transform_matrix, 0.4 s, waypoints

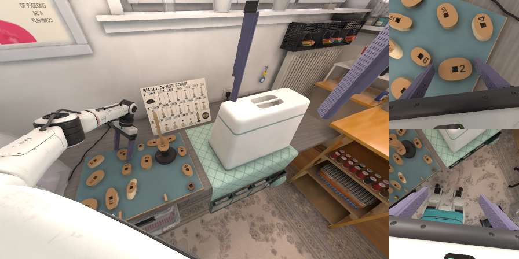R 370 -35 516, 0 0 -100, 0 -100 0, 128. L 399 544 45, -49 12 -87, 23 97 0, 100. Base. Camera 146 29 632, 67 25 -70, 35 -94 0
right matrix: 1.000 0.001 0.000 0.370 0.001 -1.000 0.000 -0.035 0.000 0.000 -1.000 0.516; gripper: 0.128
left matrix: -0.841 0.233 -0.488 0.399 0.201 0.973 0.117 0.544 0.501 0.000 -0.865 0.045; gripper: 0.100
base: 0.000 0.000 0.000

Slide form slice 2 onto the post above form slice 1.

right matrix: 1.000 0.001 0.000 0.370 0.001 -1.000 0.000 -0.036 0.000 0.000 -1.000 0.516
left matrix: -0.843 0.241 -0.480 0.400 0.207 0.971 0.124 0.544 0.496 0.005 -0.868 0.031; gripper: 0.095
